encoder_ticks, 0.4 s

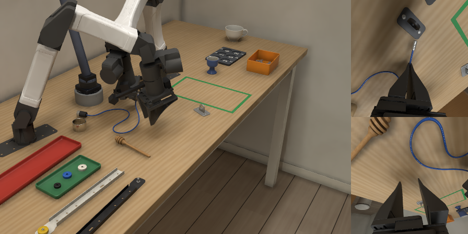R joints 49 24 91 53 81 -21, 306 -5 50, 1 25 -97, -94 33 7, 41. L joints 70 12 114 63 99 17, 151 87 32, 9 19 -98, 79 58 19, 2. Camera 1148 -850 756, -56 65 -51, 75 66 2
2600,2321,3082,2656,2969,1811,41,2845,2189,3342,2762,3171,2246,2

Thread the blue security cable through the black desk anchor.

2603,2252,3201,2608,2928,1698,38,2845,2189,3342,2762,3171,2246,0
